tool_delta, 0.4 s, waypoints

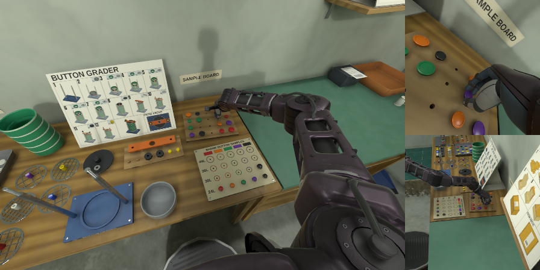R 74 552 566, 0 100 0, -9 0 100, 12, tips 12 25 104, 21 50 106, 5 51 105, -8 34 53, -18 33 48. Base. Head -20 51. Camera 582, 0 78 63, 100 0 0

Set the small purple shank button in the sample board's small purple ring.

R484445479500499486488t501506499i499495499m500498500r500500498l500501498 E501500
